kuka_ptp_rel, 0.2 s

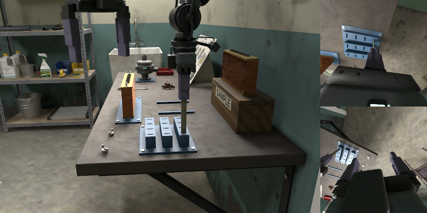R joints 16 -8 -32 86 7 -104 25, 463 1 315, 0 0 -100, 0 -100 0, 94. L joints 52 39 -91 75 -56 -21 -10, 438 269 168, 0 0 -100, 77 -64 0, 2. Torso joints 760. Base. Camera 903 -254 374, -69 64 -33, 68 73 -2

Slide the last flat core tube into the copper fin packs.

R: PTP_REL {A1 -0.11, A2 0.05, A3 -0.04, A4 0.12, A5 0.01, A6 -0.04, A7 0.02}
L: PTP_REL {A1 0.99, A2 4.56, A3 1.44, A4 9.21, A5 -3.96, A6 -2.05, A7 4.54}
L: GRIP(4.1)
